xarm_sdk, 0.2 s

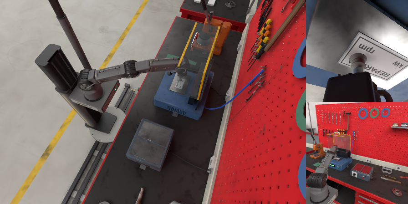R 652 305 130, 0 0 -100, 70 -71 0, 40. Base. Camera 762 -509 1293, -18 43 -88, 93 36 -1
arm.set_servo_cartesian([652.5, 305.0, 130.2, 179.9, 0.3, 44.8])
arm.set_gripper_position(850)
base.move(0.0, 0.0, 0.0)

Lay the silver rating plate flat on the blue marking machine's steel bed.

arm.set_servo_cartesian([651.6, 303.9, 165.5, 178.0, -1.3, 45.0])
